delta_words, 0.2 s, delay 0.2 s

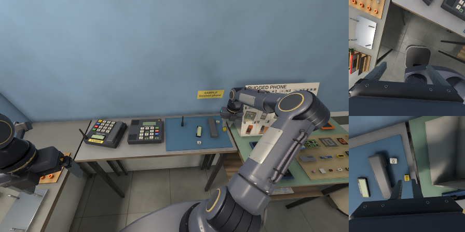R 311 645 550, -1 100 0, 100 1 -8, 25. L -333 413 144, 0 100 0, 94 0 35, 110. Base. Camera 702, 0 72 69, 100 0 0

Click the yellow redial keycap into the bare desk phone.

R down 8 tipaway 0 L tipaway 0 B500500500
